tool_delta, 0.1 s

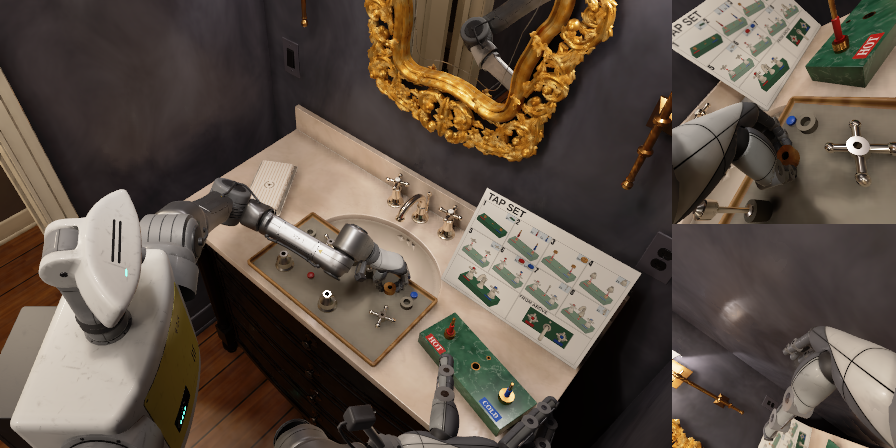R 182 600 290, 50 13 85, 86 3 -51, 104, tips 9 -10 133, 25 112 135, 7 113 135, -11 113 131. L 145 1266 907, 0 100 0, -99 0 -16, 27, tips 15 -29 134, 26 -72 135, 7 -72 135, -11 -44 64. Base. Camera 1288, 0 74 67, 100 1 0

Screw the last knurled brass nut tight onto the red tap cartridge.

R500500500500500500500 L502498490500500500485t501483495i499506498m499510496r500499497 B500500500
